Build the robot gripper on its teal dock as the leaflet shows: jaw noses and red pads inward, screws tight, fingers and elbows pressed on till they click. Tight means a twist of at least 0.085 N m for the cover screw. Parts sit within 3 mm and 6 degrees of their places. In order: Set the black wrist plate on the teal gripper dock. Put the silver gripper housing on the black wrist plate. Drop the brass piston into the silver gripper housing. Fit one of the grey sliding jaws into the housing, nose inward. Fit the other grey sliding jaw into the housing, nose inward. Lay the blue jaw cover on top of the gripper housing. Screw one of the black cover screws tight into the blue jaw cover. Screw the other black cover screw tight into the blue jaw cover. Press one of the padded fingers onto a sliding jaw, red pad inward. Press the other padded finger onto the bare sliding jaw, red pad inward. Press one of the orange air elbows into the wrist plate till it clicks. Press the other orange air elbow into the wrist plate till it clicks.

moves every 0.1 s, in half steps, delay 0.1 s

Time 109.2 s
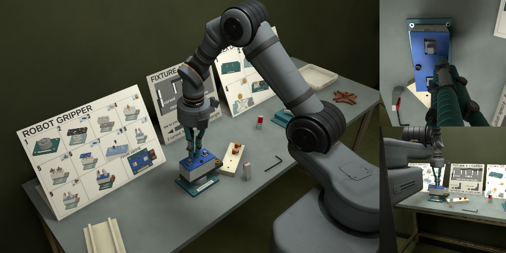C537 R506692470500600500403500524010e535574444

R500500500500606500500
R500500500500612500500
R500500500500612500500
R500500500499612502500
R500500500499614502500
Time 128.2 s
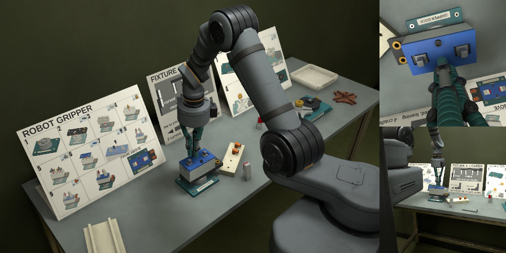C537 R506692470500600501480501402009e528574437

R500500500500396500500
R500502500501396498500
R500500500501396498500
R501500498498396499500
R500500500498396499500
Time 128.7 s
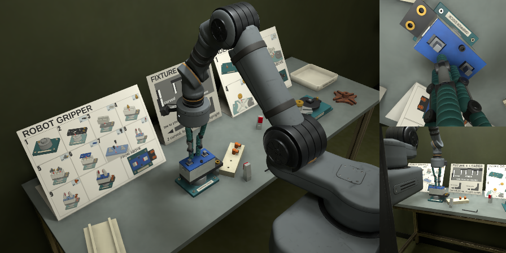C537 R506692470500600501571500430016e529573439

R500500500500396500500
R500500500500396500500
R500500500500398500500
R500500500500396500500
R500500500500396500500
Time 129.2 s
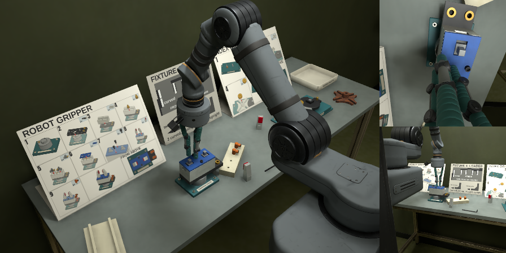C537 R506692470500600501597500522016e530572441

R500500500500396500500
R500500500498396499500
R500500500499396497500
R500500500500400500500
R500500500500412500500
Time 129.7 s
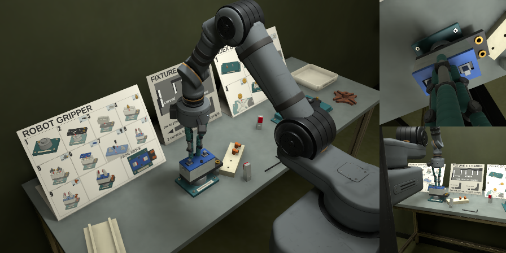C537 R506692470500600501534499594016e532572443

R500500500500434500484
R500500500500488500500
R500500500500546500500
R500500500500582500500
R500500500499598502500
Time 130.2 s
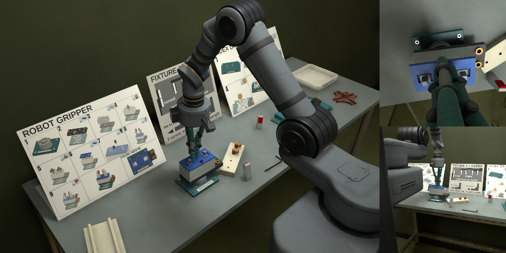C537 R506692470500600501540499592008e532573443

R500500500499604502500
R500500500500604500500
R500500500500604500500
R500500500499604502500
R500500500499604502500
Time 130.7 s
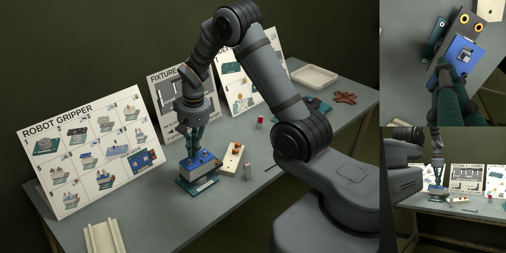C537 R506692470500600500599500516007e530572441

R500498500500604500500
R500498500500602500500
R500498500500598500500
R500498500500576500500
R500500500500496500500
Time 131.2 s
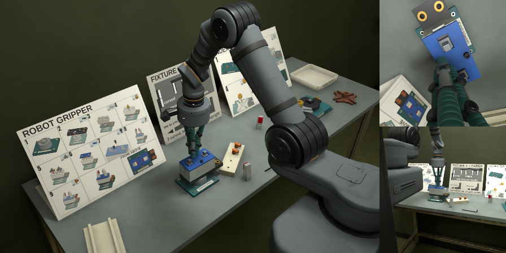C537 R506692470500600500573500432008e529573440

hold
hold
hold
hold
R500500500500514500500
R500500500500528500500
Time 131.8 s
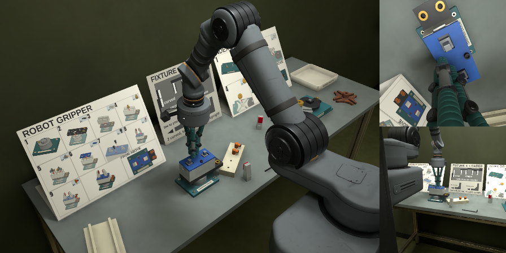C537 R506692470500600500581500442007e529573440

R500500500500532500500
R500500500500498500500
hold
hold
hold
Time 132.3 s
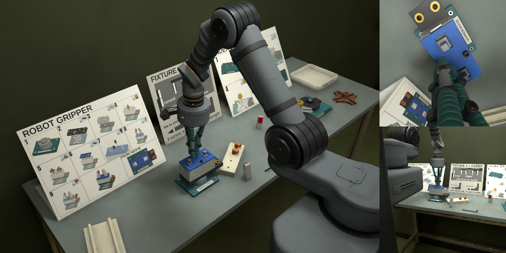C537 R506692470500600500577500436008e529573440

hold
R500500500500500500510
R500500500500500500509
hold
hold
hold
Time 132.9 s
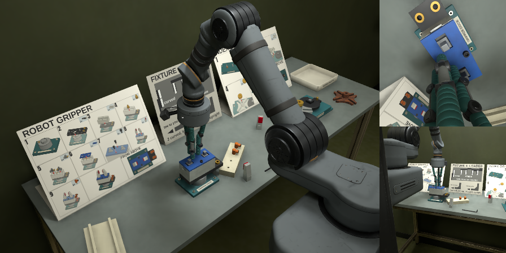C537 R506692470500600500577500436017e529573440

R504482499
R511458499500502500509
R538460499500510500500
R576480499500524500517
R599498500500536500500
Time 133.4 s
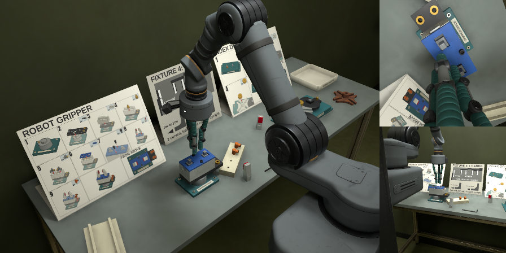C537 R512685470500600501573500431024e536567437

R603508499498544499515
R602514496498548499500
R603514499500548500513
R599520498501544498500
R593528498499538497509
